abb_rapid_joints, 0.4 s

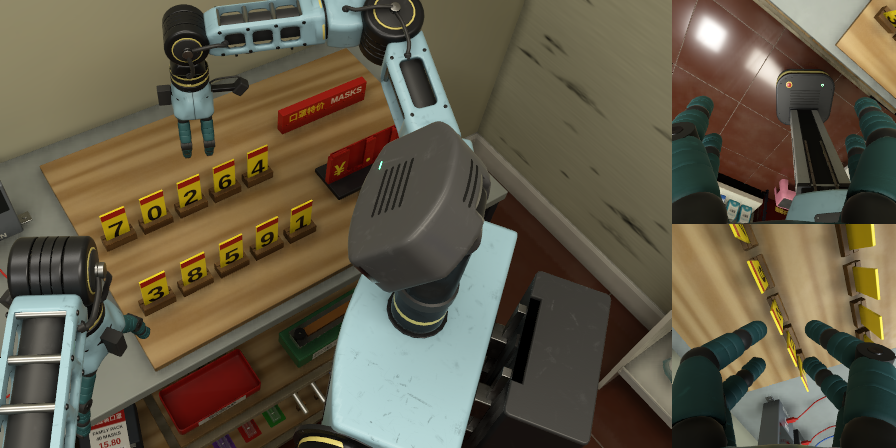R joints 124 54 -123 92 -70 85 88, 504 -305 222, 0 0 -100, -56 83 0, 30, tips 19 -22 131, 19 25 132, -19 25 132, -19 -25 132. L joints 132 49 -102 114 -57 97 -25, 378 163 333, 0 0 -100, 0 -100 0, 112, tips 19 66 131, 19 -66 131, -19 -66 131, -19 66 131. Torso joints 703. Base. Camera 61 410 1115, 14 -58 -80, -93 -35 9
T_ROB_R: MoveAbsJ [124.3,53.6,-123.2,92.1,-70.5,85.0,88.0], vmax, fine, tool0;
T_ROB_R: g_MoveTo 30.5;
T_ROB_R: Set_thumb [18.6,-21.5,131.4];
T_ROB_R: Set_index [18.6,25.2,131.6];
T_ROB_R: Set_middle [-18.6,25.2,131.6];
T_ROB_R: Set_ring [-18.6,-25.2,131.6];
T_ROB_L: MoveAbsJ [131.9,48.8,-102.2,114.1,-57.1,97.1,-25.5], vmax, fine, tool0;
T_ROB_L: g_MoveTo 111.7;
T_ROB_L: Set_thumb [18.6,66.1,131.0];
T_ROB_L: Set_index [18.6,-66.1,131.0];
T_ROB_L: Set_middle [-18.6,-66.1,131.0];
T_ROB_L: Set_ring [-18.6,66.1,131.0];
Set_torso [702.5];
Set_base [0.0,0.0,0.0];

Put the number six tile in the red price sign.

T_ROB_R: MoveAbsJ [119.1,63.2,-126.1,95.0,-78.0,79.2,67.7], vmax, fine, tool0;
T_ROB_R: g_MoveTo 6.6;
T_ROB_R: Set_thumb [18.6,-9.5,126.7];
T_ROB_R: Set_index [18.6,4.9,125.0];
T_ROB_R: Set_middle [-18.6,4.9,125.0];
T_ROB_R: Set_ring [-18.6,-4.9,125.0];
T_ROB_L: MoveAbsJ [131.9,48.7,-102.2,114.0,-57.2,97.1,-25.5], vmax, fine, tool0;
Set_base [0.0,0.1,0.0];
